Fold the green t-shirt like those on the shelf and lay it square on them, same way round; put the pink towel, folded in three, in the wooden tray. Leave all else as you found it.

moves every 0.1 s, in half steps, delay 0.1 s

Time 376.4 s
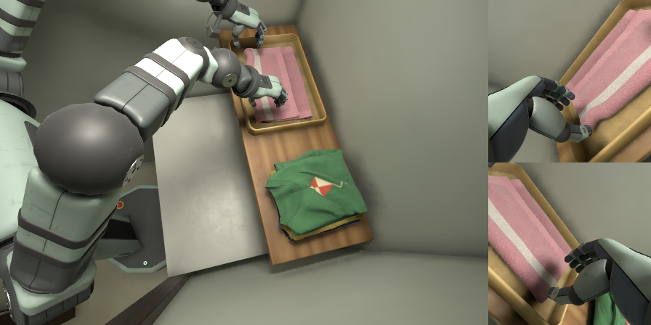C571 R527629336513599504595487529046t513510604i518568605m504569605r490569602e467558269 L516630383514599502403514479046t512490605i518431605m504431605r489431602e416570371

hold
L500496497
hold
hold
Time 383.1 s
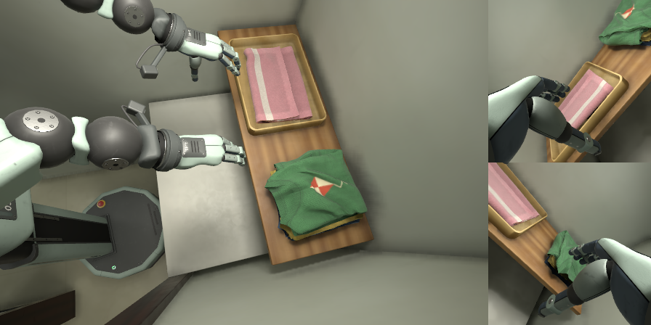C571 R497611288523597504595476519080t513490603i518587605m503590605r490590602e423544229 L495611339524597503404524488081t512510603i518411604m504411605r489410603e392558354

hold
hold
hold
hold
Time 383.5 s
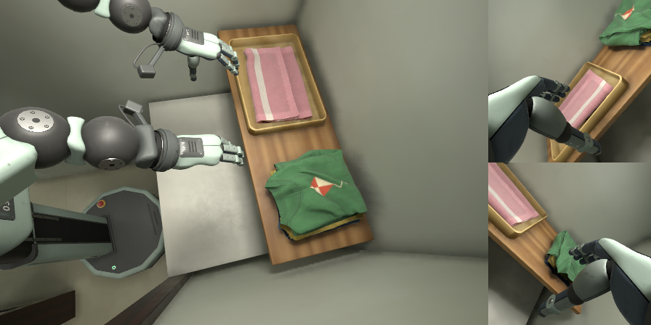C571 R497611288524597505595476519080t513490603i518587605m503590605r490590602e423544229 L494611339524597503404524488081t512510603i518411604m504411605r489410603e392558354

hold
hold
hold
hold
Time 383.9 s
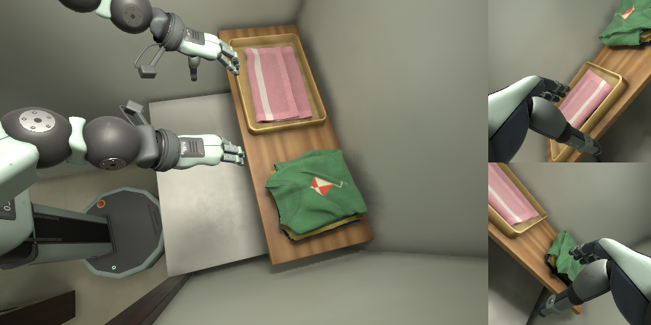C571 R497611288524597505595476519080t513490603i518587605m503590605r490590602e423544228 L494611339524597503404524488081t512510603i518411604m504411605r489410603e392558354

hold
hold
hold
hold
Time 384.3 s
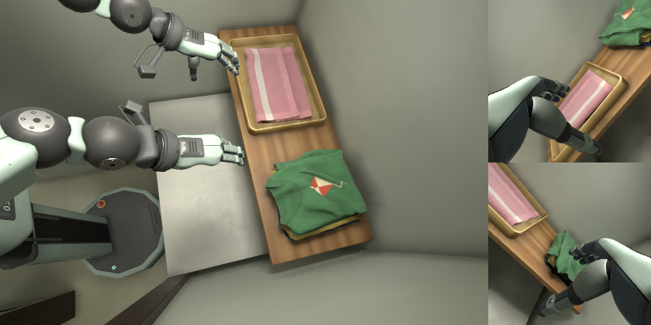C571 R497611288524597505595476519080t513490603i518587605m503590605r490590602e423544228 L494611339524597503404524488081t512510603i518411604m504411605r489410603e392558354

done
